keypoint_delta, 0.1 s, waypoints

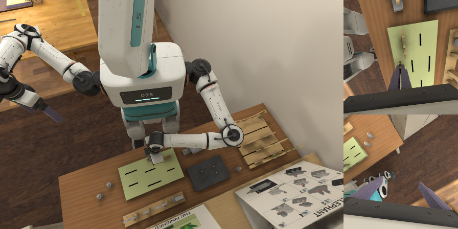R -520 688 336, 0 100 0, -94 0 34, 128. L -83 951 210, -16 99 -6, 36 0 -93, 4. Base. Camera 1008, 2 90 44, 100 -3 0

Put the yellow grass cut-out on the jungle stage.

R500500500500500500500500500 L499500499501501506503501498 B500500500
